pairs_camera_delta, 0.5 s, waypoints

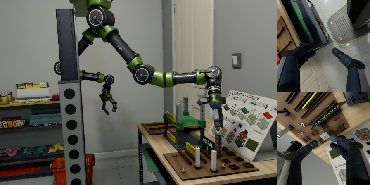R 365 153 1097, 15 98 10, 37 -14 92, 30, tips 0 -24 146, 12 23 146, -12 23 147. L -203 137 1736, 32 91 -25, -81 40 43, 40, tips 0 29 146, 12 -28 146, -12 -28 147. Base. Camera 474, -3 -99 -14

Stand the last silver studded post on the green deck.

R: position x=+2 y=+51 z=+8 rotation rx=-0.3 ry=-0.1 rz=+0.3 grip=-4 thumb thumb_x=+0 thumb_y=+4 thumb_z=+0 index index_x=+0 index_y=-4 index_z=+0 middle middle_x=+0 middle_y=-4 middle_z=+0 | L: position x=+0 y=+0 z=+0 rotation rx=+0.0 ry=+0.0 rz=+0.1 thumb thumb_x=+0 thumb_y=+1 thumb_z=+0 index index_x=+0 index_y=+0 index_z=+0 middle middle_x=+0 middle_y=+0 middle_z=+0 | base forward=+0 left=+0 turn_left=+0.0
